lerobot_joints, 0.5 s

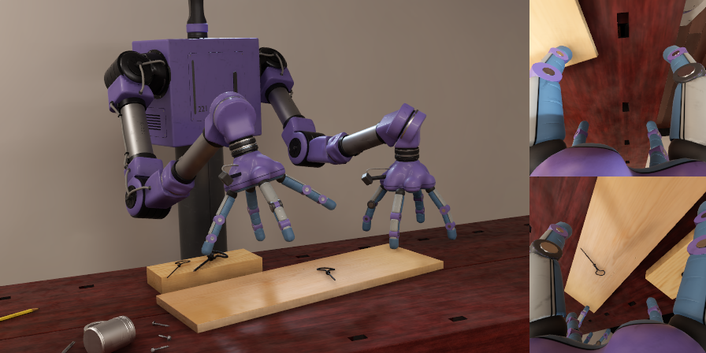R joints 29 14 100 76 -141 -94, 658 -312 107, 32 10 -94, -87 43 -25, 195, tips 0 -110 179, 146 0 158, 0 110 179, -146 0 158. L joints 45 -15 63 41 -143 80, 697 119 39, -2 5 -100, -95 -31 0, 195, tips 0 110 179, 110 0 179, 0 -110 179, -110 0 179. Camera 1701 -1287 490, -73 67 -18, 68 73 -3
{"right_j1.pos": 28.8, "right_j2.pos": 14.0, "right_j3.pos": 100.2, "right_j4.pos": 75.8, "right_j5.pos": -141.3, "right_j6.pos": -94.4, "right_grip.pos": 100, "right_thumb_x.pos": 0.0, "right_thumb_y.pos": -110.1, "right_thumb_z.pos": 178.9, "right_index_x.pos": 145.8, "right_index_y.pos": -0.3, "right_index_z.pos": 157.6, "right_middle_x.pos": 0.0, "right_middle_y.pos": 109.8, "right_middle_z.pos": 178.5, "right_ring_x.pos": -145.6, "right_ring_y.pos": -0.1, "right_ring_z.pos": 157.8, "left_j1.pos": 45.2, "left_j2.pos": -15.3, "left_j3.pos": 63.1, "left_j4.pos": 41.4, "left_j5.pos": -142.6, "left_j6.pos": 80.4, "left_grip.pos": 100, "left_thumb_x.pos": 0.0, "left_thumb_y.pos": 109.8, "left_thumb_z.pos": 178.8, "left_index_x.pos": 109.7, "left_index_y.pos": 0.0, "left_index_z.pos": 178.8, "left_middle_x.pos": 0.0, "left_middle_y.pos": -109.8, "left_middle_z.pos": 178.8, "left_ring_x.pos": -109.9, "left_ring_y.pos": 0.0, "left_ring_z.pos": 178.8}

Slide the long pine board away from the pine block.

{"right_j1.pos": 30.7, "right_j2.pos": 5.5, "right_j3.pos": 93.2, "right_j4.pos": 55.1, "right_j5.pos": -129.4, "right_j6.pos": -88.5, "right_grip.pos": 100, "right_thumb_x.pos": 0.0, "right_thumb_y.pos": -109.5, "right_thumb_z.pos": 178.7, "right_index_x.pos": 145.5, "right_index_y.pos": -0.3, "right_index_z.pos": 157.6, "right_middle_x.pos": 0.0, "right_middle_y.pos": 109.7, "right_middle_z.pos": 178.6, "right_ring_x.pos": -146.2, "right_ring_y.pos": -0.1, "right_ring_z.pos": 157.9, "left_j1.pos": 45.5, "left_j2.pos": -15.7, "left_j3.pos": 61.6, "left_j4.pos": 39.4, "left_j5.pos": -142.4, "left_j6.pos": 80.5, "left_grip.pos": 100, "left_thumb_x.pos": 0.0, "left_thumb_y.pos": 109.8, "left_thumb_z.pos": 178.8, "left_index_x.pos": 102.8, "left_index_y.pos": -0.2, "left_index_z.pos": 181.8, "left_middle_x.pos": 0.0, "left_middle_y.pos": -109.9, "left_middle_z.pos": 178.8, "left_ring_x.pos": -109.9, "left_ring_y.pos": 0.0, "left_ring_z.pos": 178.8}
